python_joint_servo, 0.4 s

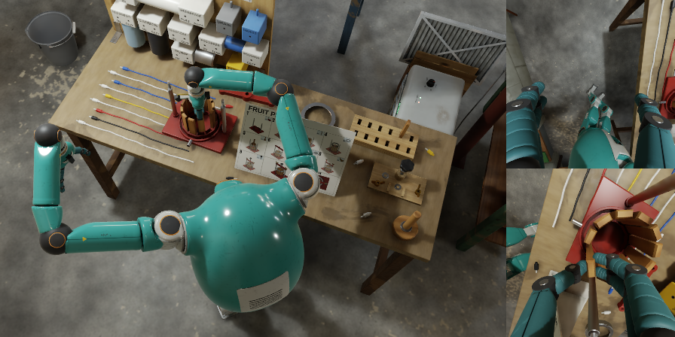R joints 117 37 -80 77 -74 91 -103, 512 -9 185, 0 0 -100, 98 -21 0, 6, tips 0 -11 145, 12 11 146, -12 12 146. L joints 110 108 -67 98 -68 113 -30, 361 469 315, 1 0 -100, 64 -77 1, 126, tips 0 75 145, 12 -74 147, -12 -74 147. Torso joints 458. Base. Camera -490 189 1771, 40 -18 -90, -35 -94 3
right.servo_j([2.041, 0.641, -1.403, 1.342, -1.284, 1.588, -1.799])
right.gripper.move(0.006)
right.move_thumb(0.000, -0.011, 0.145)
right.move_index(0.012, 0.011, 0.146)
right.move_middle(-0.012, 0.012, 0.146)
left.servo_j([1.916, 1.881, -1.168, 1.706, -1.189, 1.975, -0.517])
left.gripper.move(0.126)
left.move_thumb(0.000, 0.075, 0.145)
left.move_index(0.012, -0.074, 0.147)
left.move_middle(-0.012, -0.074, 0.147)
torso.move(0.458)
base.move(0.000, 0.000, 0.000)

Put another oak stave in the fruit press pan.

right.servo_j([2.024, 0.664, -1.408, 1.437, -1.323, 1.524, -1.712])
right.gripper.move(0.000)
right.move_thumb(0.000, 0.015, 0.129)
right.move_index(0.012, -0.012, 0.135)
right.move_middle(-0.012, -0.010, 0.134)
